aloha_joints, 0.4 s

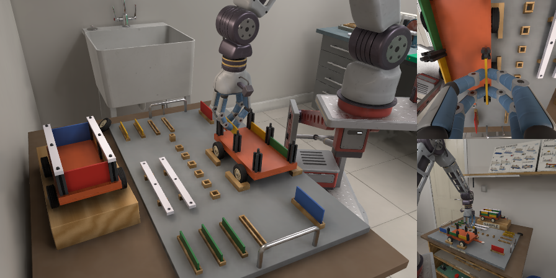R joints 60 25 118 -6 37 6, 503 -421 135, -5 -4 -100, 48 -88 1, 0, tips 18 -7 146, 18 7 146, -18 7 145, -18 -7 145. Torso joints 416. Base. Camera 1342 -412 546, -87 -7 -48, -8 100 1
[1.049, 0.441, 2.054, -0.105, 0.644, 0.101, 0.00, 0.018, -0.007, 0.146, 0.018, 0.007, 0.146, -0.018, 0.007, 0.145, -0.018, -0.007, 0.145, 0.416, 0.000, 0.000, 0.000]

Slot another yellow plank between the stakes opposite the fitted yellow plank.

[1.075, 0.466, 2.050, -0.028, 0.626, 0.013, 0.00, 0.018, 0.017, 0.131, 0.018, -0.028, 0.123, -0.018, -0.025, 0.125, -0.018, 0.025, 0.125, 0.416, 0.000, 0.000, 0.000]
